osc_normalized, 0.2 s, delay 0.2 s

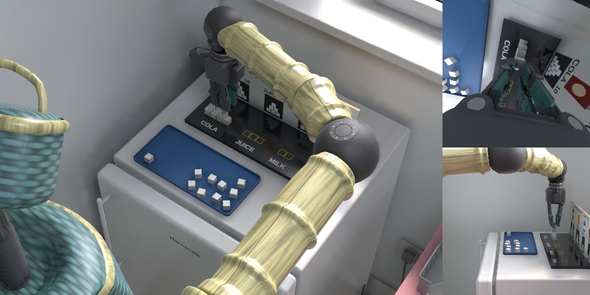R 807 177 945, 0 -1 -100, 100 -1 0, 16. Base. Camera -217 -559 2236, 53 38 -76, 59 -81 0

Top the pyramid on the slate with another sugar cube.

[0.002, 0.000, -0.006, 0.000, 0.000, 0.005, 0.45, 0.000, 0.000, 0.000]
